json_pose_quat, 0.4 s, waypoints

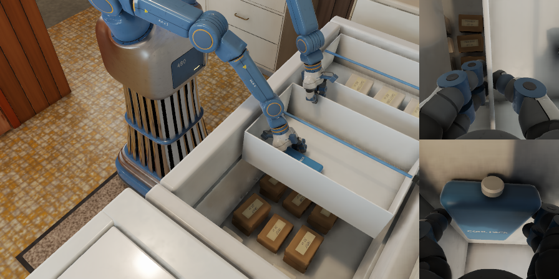R 676 -35 737, 50 0 -87, 0 100 0, 91, tips 0 -57 116, 15 56 117, -16 56 117. L 631 194 834, 34 -1 -94, -1 -100 1, 0, tips 0 13 116, 15 -9 119, -15 -9 119. Camera 929 -812 1730, -40 51 -76, 78 62 0
{"right": {"position": [0.676, -0.035, 0.737], "rotation": [0.259, 0.002, 0.966, 0.000], "gripper": 0.091, "thumb": [0.000, -0.057, 0.116], "index": [0.015, 0.056, 0.117], "middle": [-0.016, 0.056, 0.117]}, "left": {"position": [0.631, 0.194, 0.834], "rotation": [0.004, 0.985, -0.004, 0.173], "gripper": 0.000, "thumb": [0.000, 0.013, 0.116], "index": [0.015, -0.009, 0.119], "middle": [-0.015, -0.009, 0.119]}}

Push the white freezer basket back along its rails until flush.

{"right": {"position": [0.675, -0.034, 0.737], "rotation": [0.259, 0.002, 0.966, -0.001], "gripper": 0.096, "thumb": [0.000, -0.060, 0.116], "index": [0.015, 0.059, 0.117], "middle": [-0.016, 0.059, 0.117]}, "left": {"position": [0.631, 0.204, 0.836], "rotation": [0.000, 0.985, -0.001, 0.174], "thumb": [0.000, -0.007, 0.100], "index": [0.015, 0.003, 0.111], "middle": [-0.015, 0.001, 0.113]}}
